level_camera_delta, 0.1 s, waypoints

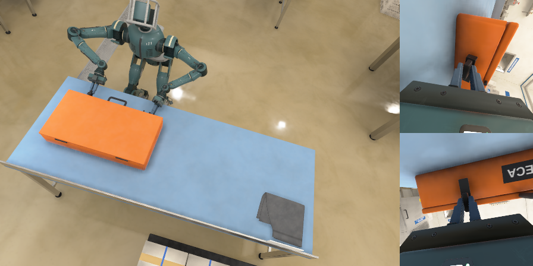R -566 1498 1111, -25 38 -89, 97 3 -26, 12. L -132 1540 994, -39 37 -84, -17 -93 -33, 17. Base. Camera 1599, 12 87 48, 99 -14 0

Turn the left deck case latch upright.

R504500498500498502496 L500498500498502494496 B501500500
